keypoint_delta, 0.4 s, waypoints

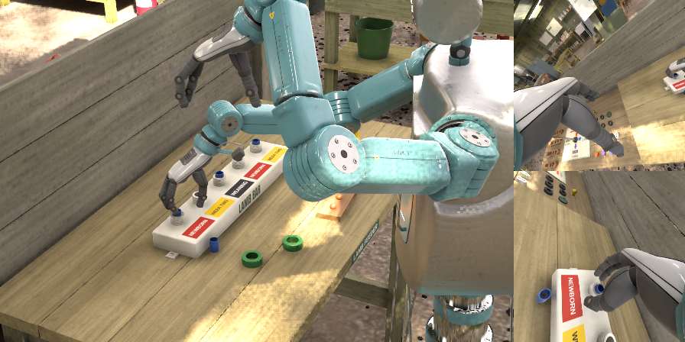R -185 987 1625, -1 100 0, -93 -1 -36, 45, tips 15 17 124, 23 77 125, 7 77 125. L -74 557 1254, 0 100 0, 99 0 -16, 96, tips 15 12 123, 21 -106 124, 4 -106 125. Base. Camera 1087, -1 48 87, 100 2 0

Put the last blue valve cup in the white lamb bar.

R532510478481499520520500478t500500500i500500500m500500500 B500500500
